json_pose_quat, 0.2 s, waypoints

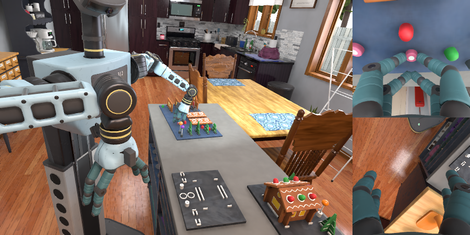R 331 -289 290, 0 0 -100, 36 93 0, 112, tips 19 -66 131, 19 66 131, -19 66 131, -19 -66 131. L 169 582 30, -29 -18 -94, 53 -85 0, 14, tips 19 15 130, 19 -15 130, -19 -6 130, -19 6 130. Base. Camera 557 -601 653, -29 86 -43, 93 35 8
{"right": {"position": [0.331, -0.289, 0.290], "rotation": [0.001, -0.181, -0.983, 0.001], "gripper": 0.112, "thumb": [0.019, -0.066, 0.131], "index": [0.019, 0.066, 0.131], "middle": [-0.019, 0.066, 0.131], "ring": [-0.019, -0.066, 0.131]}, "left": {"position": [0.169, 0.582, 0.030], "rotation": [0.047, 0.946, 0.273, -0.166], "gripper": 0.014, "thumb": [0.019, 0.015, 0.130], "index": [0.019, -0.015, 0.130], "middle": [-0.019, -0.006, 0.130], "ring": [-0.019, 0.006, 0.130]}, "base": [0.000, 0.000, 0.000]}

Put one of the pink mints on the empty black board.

{"right": {"rotation": [0.002, -0.181, -0.983, 0.000]}, "left": {"position": [0.169, 0.582, 0.048], "gripper": 0.000, "thumb": [0.019, 0.007, 0.128], "index": [0.019, -0.002, 0.125], "middle": [-0.019, 0.005, 0.125], "ring": [-0.019, -0.005, 0.125]}}
